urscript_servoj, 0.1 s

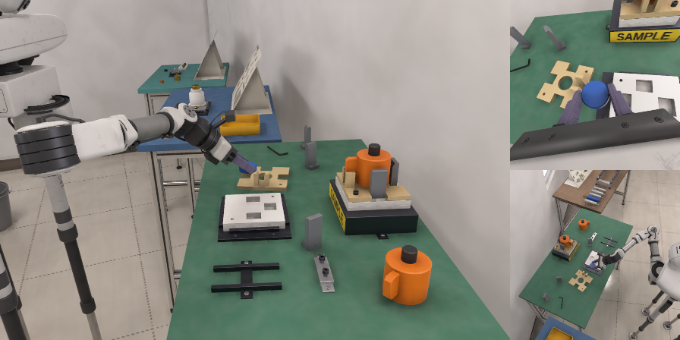R joints 63 106 -87 136 -119 52 65, 715 112 106, 66 33 -68, 44 -90 -1, 47. Torso joints 579. Base. Camera 865 -930 559, -11 91 -41, 99 10 -4
servoj([1.0948, 1.8442, -1.5247, 2.3758, -2.0838, 0.9086, 1.1292])
rq_move(146)
set_torso([0.579])
set_base([0.000, 0.000, 0.0000])

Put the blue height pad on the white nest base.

servoj([1.2350, 1.8341, -1.5408, 2.3694, -2.0506, 0.8340, 1.0213])
rq_move(169)
